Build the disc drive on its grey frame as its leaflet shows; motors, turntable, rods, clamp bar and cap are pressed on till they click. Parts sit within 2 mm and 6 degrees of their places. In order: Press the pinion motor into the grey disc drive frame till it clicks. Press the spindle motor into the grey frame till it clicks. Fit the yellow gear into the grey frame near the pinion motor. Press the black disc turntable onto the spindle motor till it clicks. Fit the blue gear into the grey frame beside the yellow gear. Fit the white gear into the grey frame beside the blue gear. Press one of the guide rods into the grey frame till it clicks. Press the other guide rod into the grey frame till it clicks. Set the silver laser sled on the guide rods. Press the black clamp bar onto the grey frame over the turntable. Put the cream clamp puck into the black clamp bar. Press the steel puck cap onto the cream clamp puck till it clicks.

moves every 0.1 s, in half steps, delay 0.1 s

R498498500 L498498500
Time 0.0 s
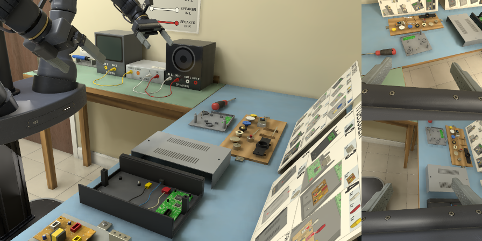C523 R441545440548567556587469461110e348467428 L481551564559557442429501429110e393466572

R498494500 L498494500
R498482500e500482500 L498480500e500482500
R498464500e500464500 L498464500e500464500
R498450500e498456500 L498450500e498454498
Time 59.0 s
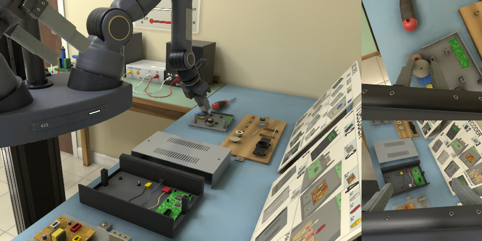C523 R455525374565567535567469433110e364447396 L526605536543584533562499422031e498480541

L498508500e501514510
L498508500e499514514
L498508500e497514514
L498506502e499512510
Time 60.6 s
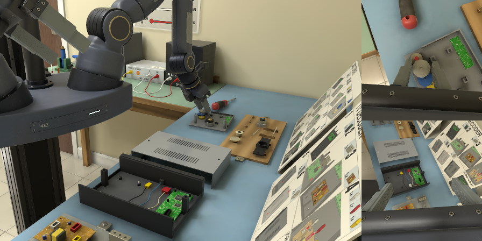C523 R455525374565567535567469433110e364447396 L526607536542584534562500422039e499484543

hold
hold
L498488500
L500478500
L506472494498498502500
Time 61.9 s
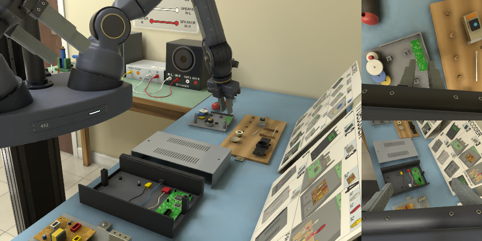C523 R455525374565567535567469433110e364447396 L547603520521595522573500431022e504476526

L587504422470482524500e539572521
L588504420470484522500e545582509
L566504438477488514500
L545504459485490509500
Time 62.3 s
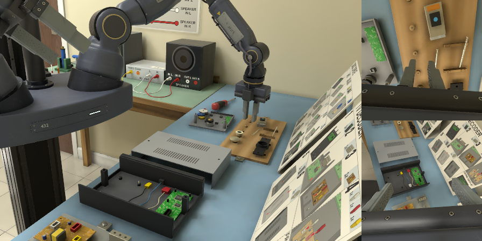C523 R455525374565567535567470433110e364448396 L566604503503600504581500441022e512490530

L521502481494494504500
L506498494498498502500
hold
hold
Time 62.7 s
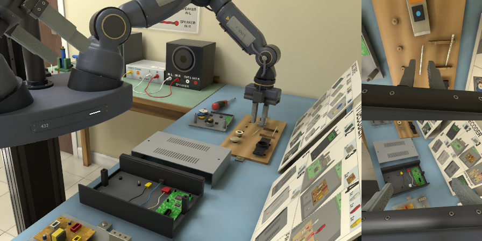C523 R455525374565567535567469433110e363448396 L570604500499600500583501444022e516497529

L498516500500500496500
L498534498
L498538498
L498528500
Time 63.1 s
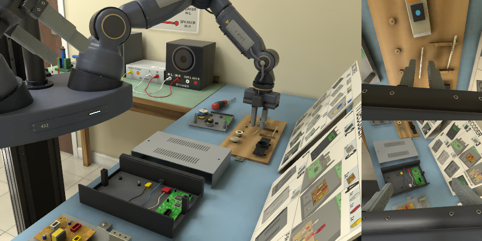C523 R455525374565567535567469433110e363448396 L570609499500600500583499444022e517499529

L498514500
hold
L498498500
L498498502500500500478
hold
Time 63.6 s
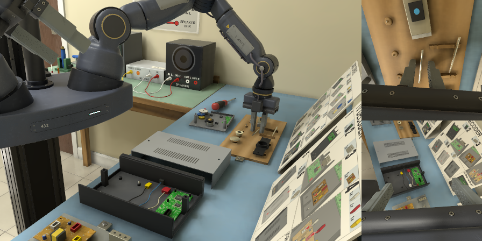C523 R455525374565567535567469433110e363448396 L570612499501600500583499444022e518502529

hold
hold
hold
hold
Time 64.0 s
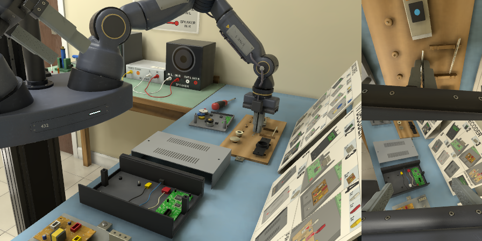C523 R455525374565567535567469433110e363448396 L570612500500600500583500444003e518502529

hold
hold
L498478500
L496456500
L494438502
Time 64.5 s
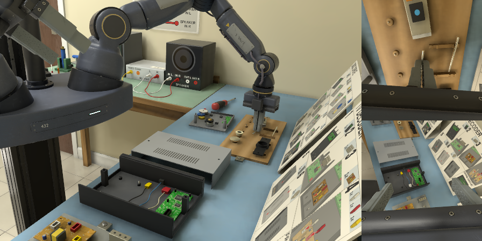C523 R455525374565567535567470433110e363448396 L570610500501600500583499444002e518501529

L490436505
L469454520500496500500
L445480538500490500500
L424494553500486500500
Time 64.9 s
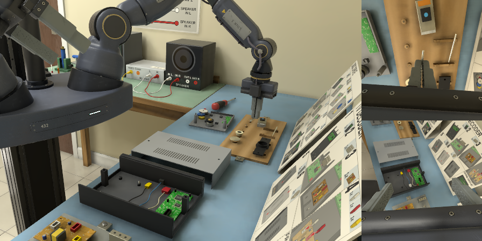C523 R455525374565567535567470433110e363448396 L566599502501600500584499445002e513492531

L412498562500484500500
L405500568500484500500
L401500570500484502500
L403498566500484502500
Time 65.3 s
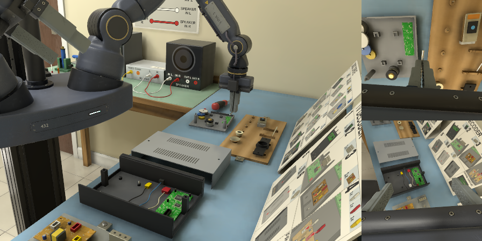C523 R455525374565567535567470433110e363448396 L547599516501600500589499455002e502482536

L414502560500486500500e452470523
L437516544500490500500e473492520
L458532529500494500500
L481540513
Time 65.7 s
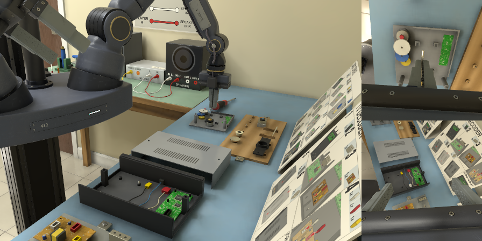C523 R455525374565567535567469433110e364447396 L532602527501600500593499464002e493475541

L494536506
L500522500
hold
hold
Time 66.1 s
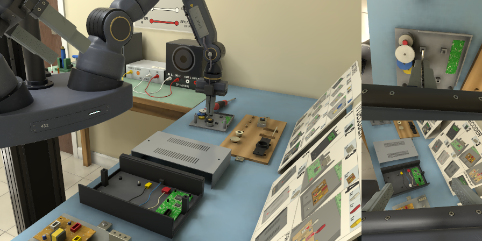C523 R455525374565567535567469433110e364448396 L530608528501600500593499464002e496480542

hold
L498500500
L496502500
L496504498500498502500
L496504498
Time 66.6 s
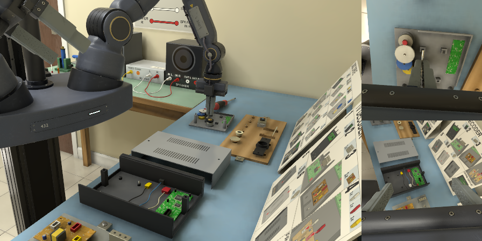C523 R455525374565567535567469433110e364448396 L530608528501600500593499464002e496480542

L498506500
L498506500
L498504500
L498504500
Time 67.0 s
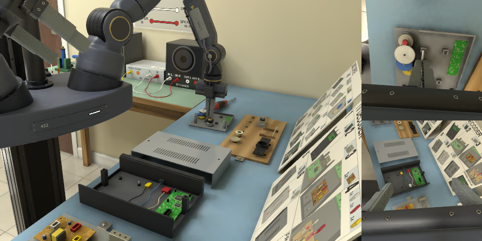C523 R455525374565567535567469433110e364448396 L530610528500600500594500465002e497481542

L498506500
L498508500
L498510500
L498514500
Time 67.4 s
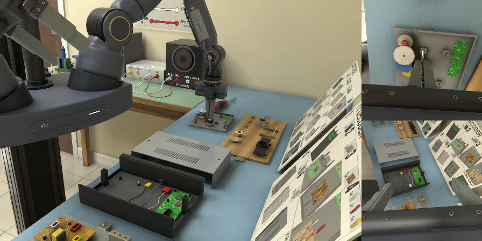C523 R455525374565567535567469433110e364447396 L530611528500600500594500465002e498482542

L498516500
L498500500
hold
hold
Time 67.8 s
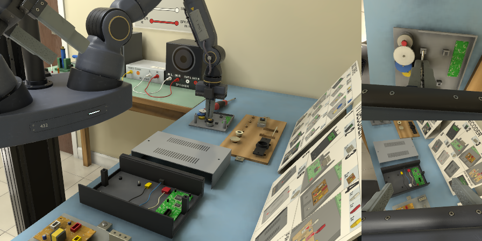C523 R455525374565567535567469433110e364448396 L530611528500600500594500465003e498482542

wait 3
L498498500500500500510
L498498500500500500507
hold
hold
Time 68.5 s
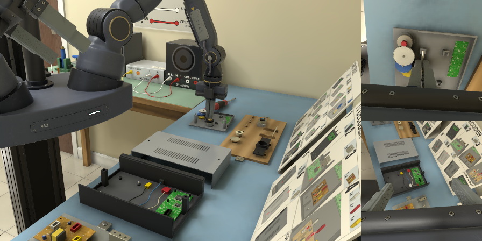C523 R455525374565567535567469433110e364448396 L530611528500600500594500465002e498482542

hold
hold
L498498500
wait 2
L498484500
L498468498
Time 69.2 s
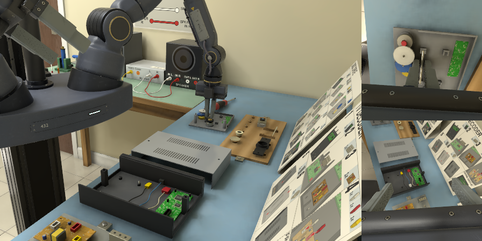C523 R455525374565567535567469433110e364448396 L530611528500600500594500465009e498482542

L504462494504500498500
L517464489508502497513
L544478471518504493500
L571490457529506490500
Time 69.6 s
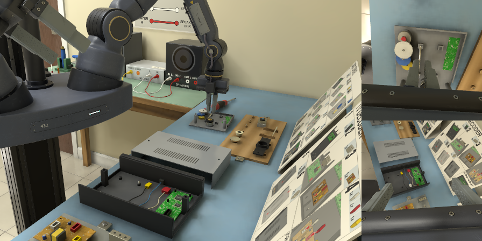C523 R455525374565567535567469433110e364448396 L532604526501600503593500464009e496477539

L592496442537508484500
L600496437541510483500e572528409
L603494435541510481500e568540412
L604494437542510479500
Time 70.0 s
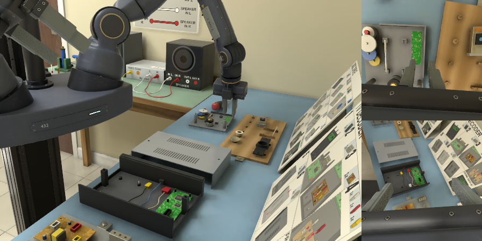C523 R455525374565567535567469433110e364448396 L550603515511596527591501459022e509479522

L603494435540510479500
L601494435540508479500
L590494442535508480500
L571498455529508484500
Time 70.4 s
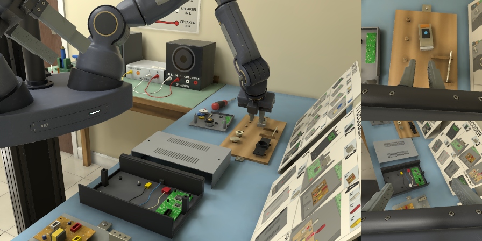C523 R455525374565567535567469433110e363447396 L572602501527581552588500453022e521491502

L542502473517504489500
L519506487508502495500
hold
hold
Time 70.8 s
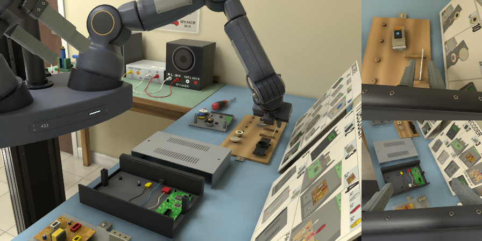C523 R455525374565567535567469433110e363447396 L583602494535570562587500450022e525500490

hold
hold
hold
L498500502
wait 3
L503514510
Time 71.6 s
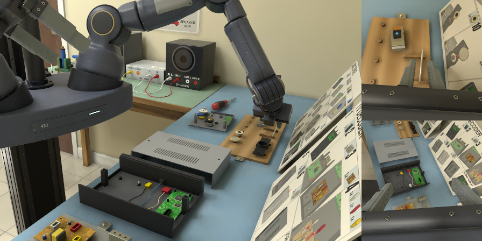C523 R455525374565567535567469433110e363447396 L583603494535570562587500450022e525500491

L509528519498500500500
L509532521
L507524515
L501514508
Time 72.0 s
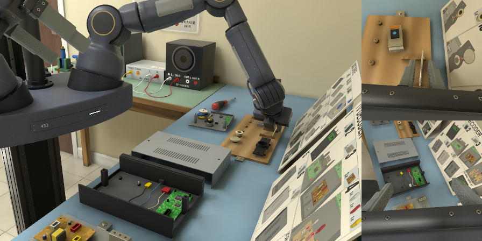C523 R455525374565567535567469433110e363447396 L585608497535571561587500450022e527503492

hold
hold
L498498500500502500478
hold
